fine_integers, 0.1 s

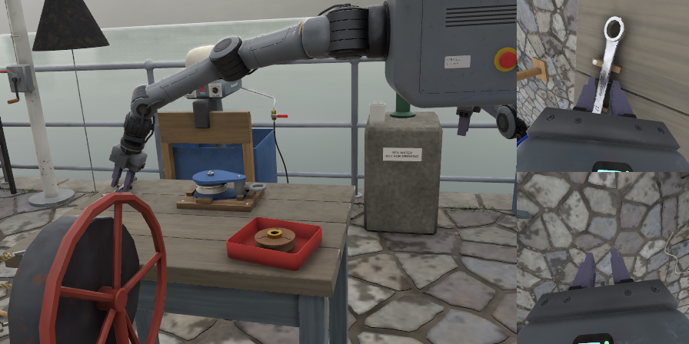R 635 -211 69, 21 2 -98, 88 -45 18, 30. L 266 918 26, 6 40 -91, -15 -90 -40, 29. Base. Camera -1148 354 507, 95 9 -30, 8 -100 -6
63542,-21073,6924,25804,15940,2811,3028,26633,91757,2577,-27180,2181,-336,2887,0,0,0

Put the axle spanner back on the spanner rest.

63542,-21060,6925,25804,15942,2812,3028,26642,91749,2588,-27182,2202,-324,3028,-18,-7,5
